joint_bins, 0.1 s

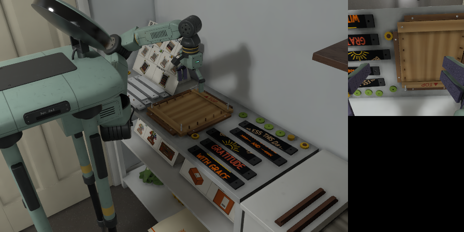R joints -65 118 55 112 50 107 118, 566 -19 205, 0 0 -100, 0 100 0, 120. Torso joints 570. Base. Camera -117 -1003 848, 43 72 -55, 84 -54 -5

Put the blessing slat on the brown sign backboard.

127 128 127 128 128 128 128 255 128 135 121 131
